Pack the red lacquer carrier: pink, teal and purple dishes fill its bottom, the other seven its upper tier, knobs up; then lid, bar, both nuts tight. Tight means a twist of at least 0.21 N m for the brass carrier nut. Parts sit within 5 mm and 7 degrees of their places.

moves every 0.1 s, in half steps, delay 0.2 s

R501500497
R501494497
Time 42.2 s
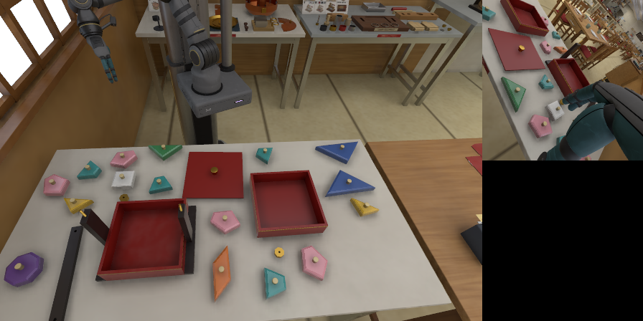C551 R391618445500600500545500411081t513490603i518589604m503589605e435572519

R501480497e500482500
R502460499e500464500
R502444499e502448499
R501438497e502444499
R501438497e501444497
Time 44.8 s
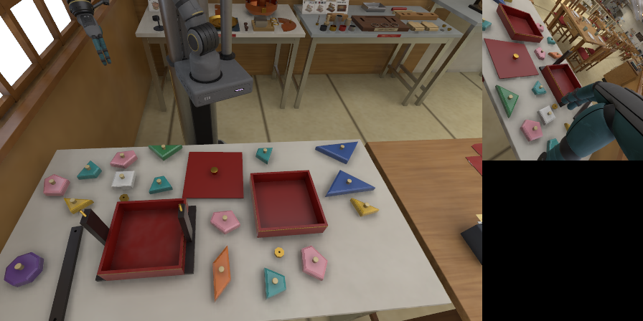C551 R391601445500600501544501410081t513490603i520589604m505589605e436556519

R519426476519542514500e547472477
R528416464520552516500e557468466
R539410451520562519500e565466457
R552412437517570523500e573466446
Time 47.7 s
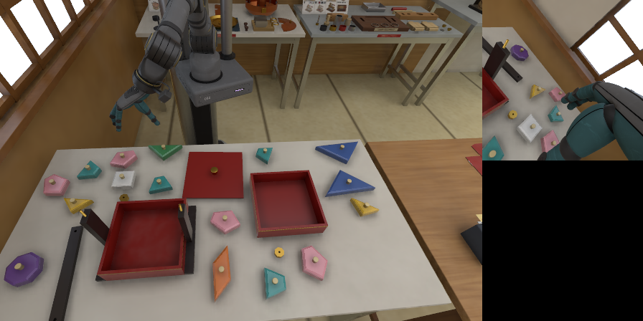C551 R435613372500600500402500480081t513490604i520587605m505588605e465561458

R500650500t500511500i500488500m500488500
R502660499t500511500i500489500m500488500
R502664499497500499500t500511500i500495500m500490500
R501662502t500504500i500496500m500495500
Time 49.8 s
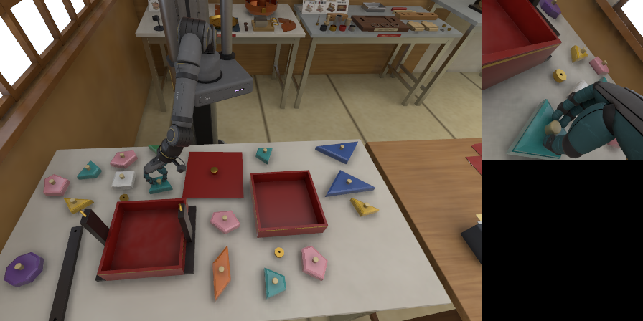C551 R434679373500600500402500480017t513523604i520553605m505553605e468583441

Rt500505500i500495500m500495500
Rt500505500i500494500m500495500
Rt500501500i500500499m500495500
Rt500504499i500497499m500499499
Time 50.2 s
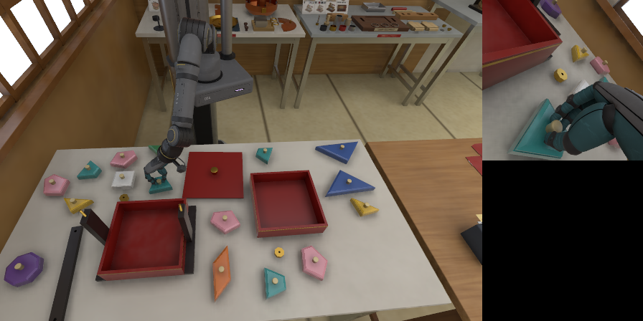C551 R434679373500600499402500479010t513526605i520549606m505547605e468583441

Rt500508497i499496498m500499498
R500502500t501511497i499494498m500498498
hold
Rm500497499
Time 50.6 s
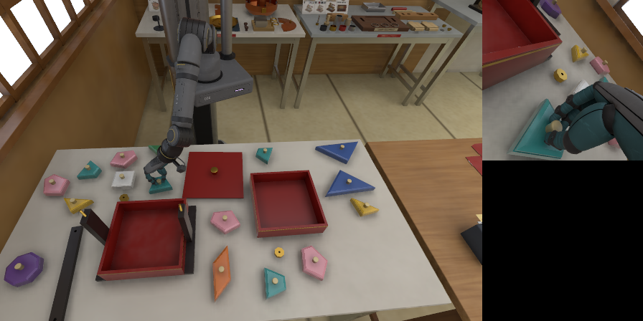C551 R434679373500600499402500480007t513528605i521548605m506546605e468583441

R500500500
R500496500
R500482500
R500460500
R505442509
R514436526
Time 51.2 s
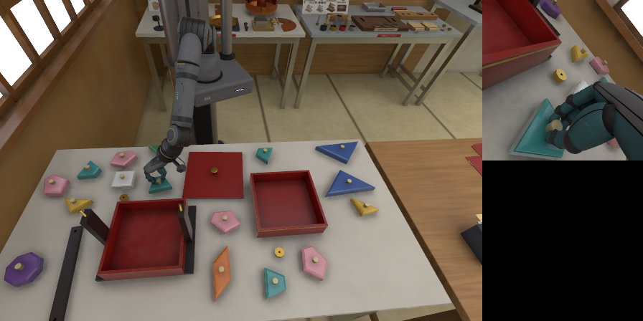C551 R434677373500600500402500480006t513528605i521548605m506546605e468581442

R532436553500498500500
R549436585500496500500
R564438609e524406585
R573440624503496501500
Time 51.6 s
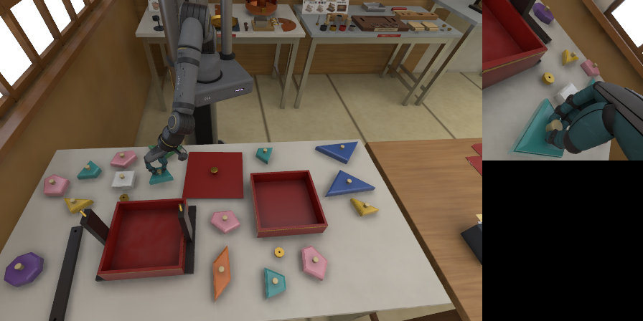C551 R438667380500600499402500479006t513528605i521548605m506546605e470570449

R572446623503496501500
R566454612503496501500
R553464592502496499500
R540474569
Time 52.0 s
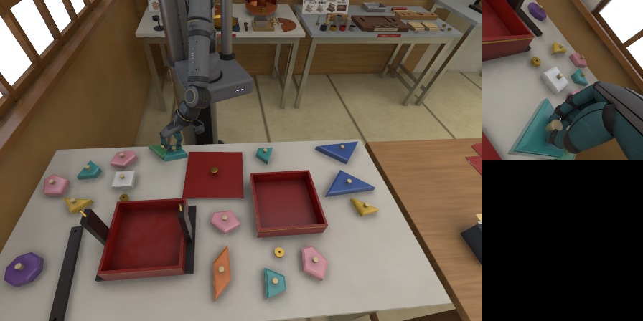C551 R449658399500600499403499476006t513528605i521548605m506546605e474556465

R524484544
R514492522
hold
hold
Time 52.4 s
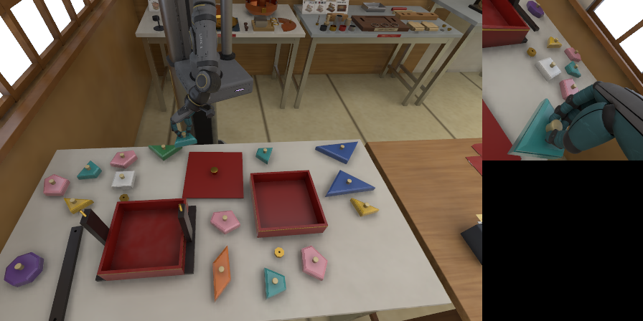C551 R454654408500600499403500475006t513528605i521548605m506546605e474552472

hold
hold
B503499498
B510496492
B521491484
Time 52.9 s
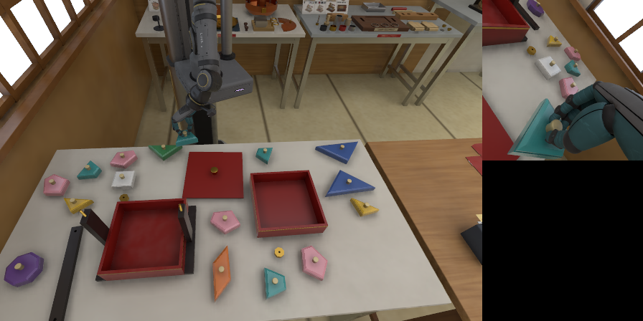C551 R455654409500600500403500475006t513528605i521548605m506546605e474552473

B532486475
R499502494 B541481467
B548477461
B554475457
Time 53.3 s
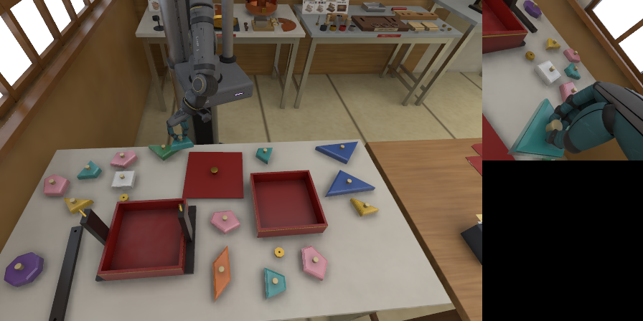C551 R450654398500600499402500481006t513528605i521548605m506546605e471552458

Rt502509497i498493498 B557473454
B559472453
B558473454
B555474456
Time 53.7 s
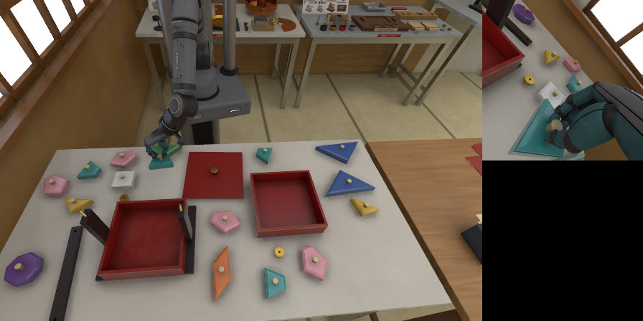C551 R434654374500600500400500494006t513528605i520548606m506546605e464552430

B550477460
B543480466
B534485473
B524489481
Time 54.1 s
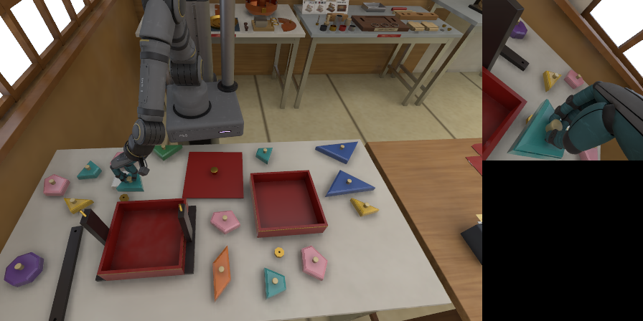C551 R419654355500600500400500505006t513528604i520548606m506545605e456552411

B513494490
hold
hold
hold
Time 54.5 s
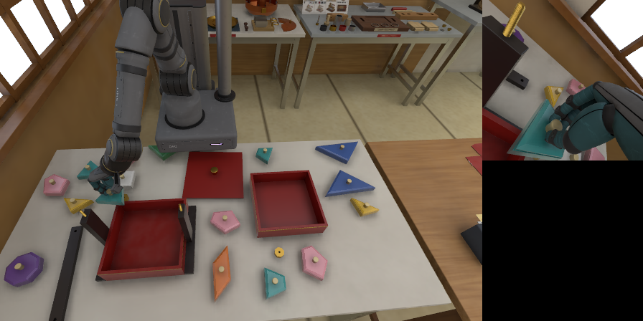C551 R409654345500600500401500511006t513528604i520548606m506545605e450552399

hold
hold
R518502488500498500500
R540504473
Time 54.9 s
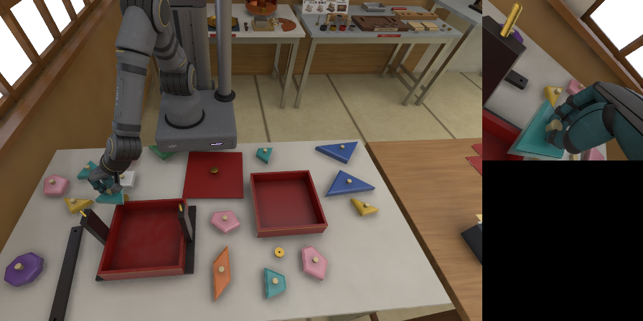C551 R409654346500600500401500511006t513528604i520548606m506545605e450552399

R569508451500494500500
R590512432501492502500
R598514408501490502500
R595518391499490503500
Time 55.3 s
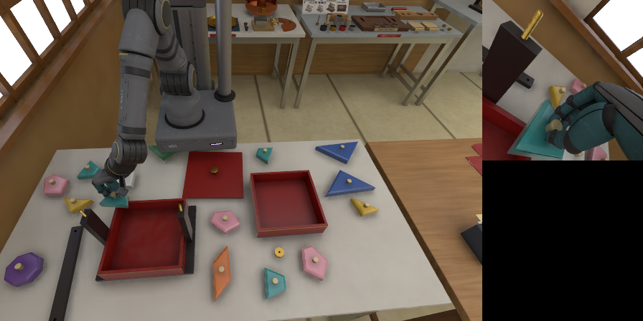C551 R417655341500600500400500509006t513528604i520548606m506545605e452554395

R583518377499488503500
R572518374499488503500
R558516381499490503500
R546516397499492503500
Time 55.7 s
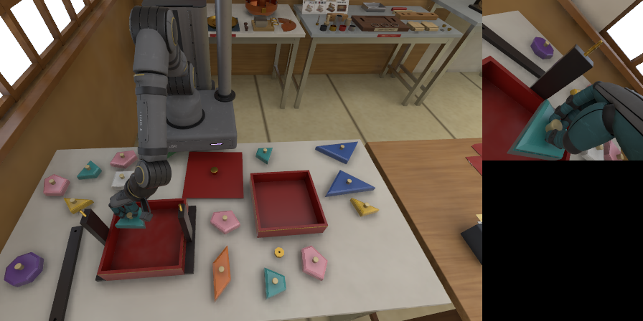C551 R432658323498600500400498503006t513528604i520548606m506545605e457562383

R535512422498492501500
R522508445m500499499
R512504468
hold
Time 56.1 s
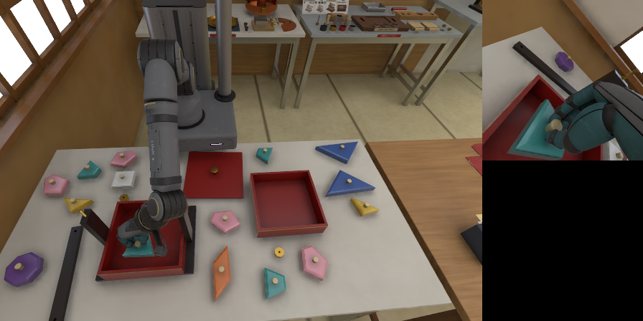C551 R439660307497600500400497499006t513528604i520548606m506545605e460572375

hold
hold
R497498499
hold
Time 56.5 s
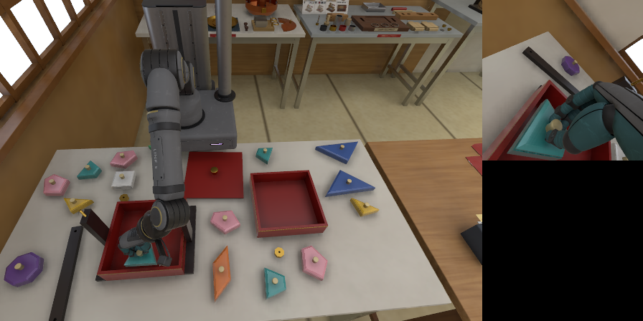C551 R441661304497600500400497498006t513528604i520549606m506546605e460574374

R498506501497498499500
R497520504494498497500
R497530504493498495500
R497536499
R498538496
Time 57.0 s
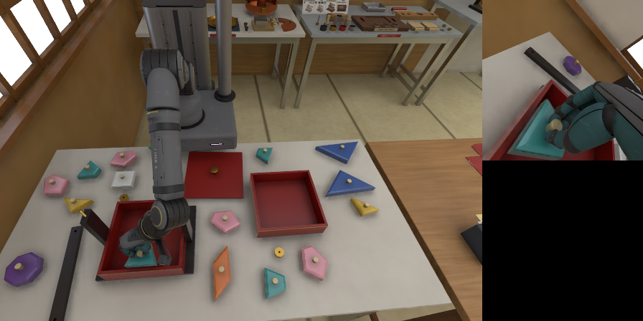C551 R440664304498600497400498497006t513528604i520549606m506546605e460573374

R500538496e496522484
R501538497
R501538497
R499538498
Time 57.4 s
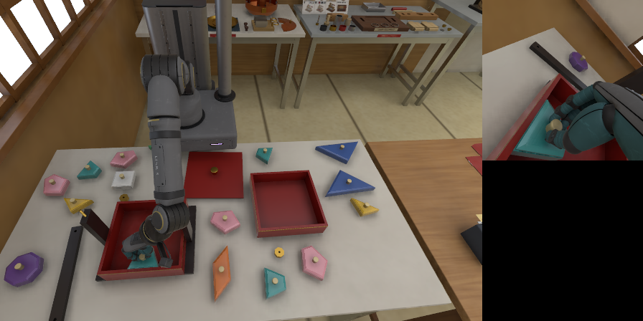C551 R440670304499600496400499497006t513528604i520548606m506546604e460577372

R499534498
R499528498
hold
R499508498m500499500
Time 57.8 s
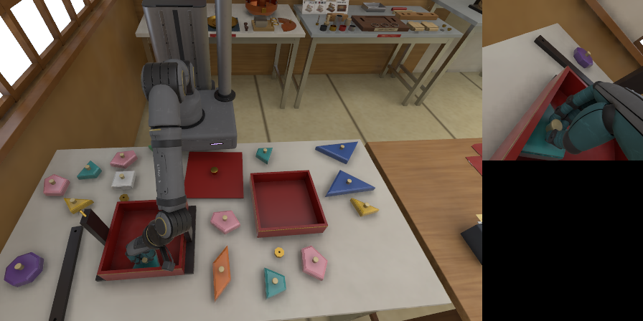C551 R440676304499600496400499497006t513528604i520548606m506546604e460580370

hold
hold
R498502501497498499500
R496496505495498498500
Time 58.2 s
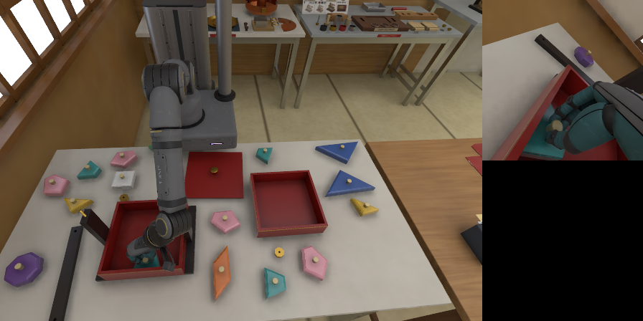C551 R440676304499600496400499497007t513528604i520548606m506546605e460580370

R491496505495498498500
R489496504
R490500503
R494502501
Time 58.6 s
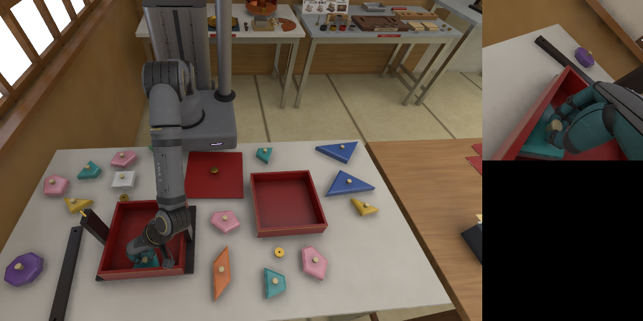C551 R439676304500600493400499496007t513528604i520548606m506546605e460578371

R497504499
hold
hold
hold
